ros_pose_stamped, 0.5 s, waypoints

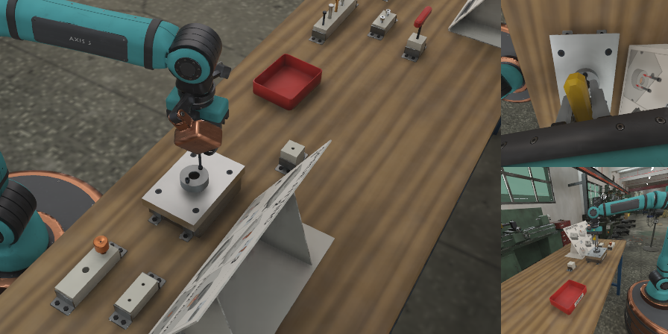R 451 366 149, 0 0 -100, 82 57 0, 17. Camera 1228 -81 1041, -55 41 -73, 58 82 2
pose: {position: {x: 0.4513, y: 0.3655, z: 0.1487}, orientation: {x: 0.465, y: 0.886, z: -0.002, w: 0.001}}
gripper: {position: 0.0174}

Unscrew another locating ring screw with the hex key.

pose: {position: {x: 0.4506, y: 0.3624, z: 0.1474}, orientation: {x: -0.114, y: 0.994, z: 0.001, w: 0.000}}
gripper: {position: 0.0009}
